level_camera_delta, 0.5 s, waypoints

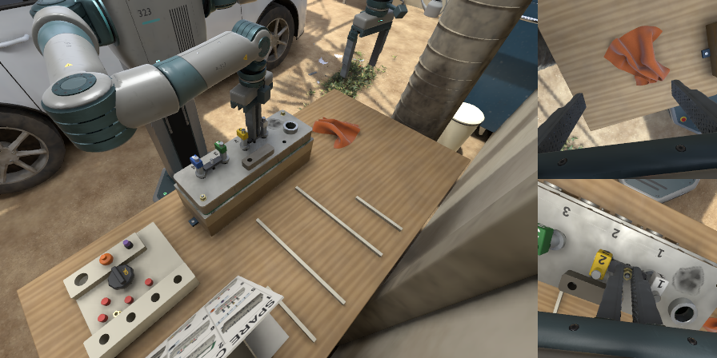R -37 507 567, 0 100 0, 51 0 86, 12. L 315 442 829, 0 100 0, -83 0 -56, 128. Base. Camera 1482, 1 79 61, 100 -1 0

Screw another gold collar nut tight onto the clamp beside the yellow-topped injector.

R500500500499641500488 L500500500 B500500500
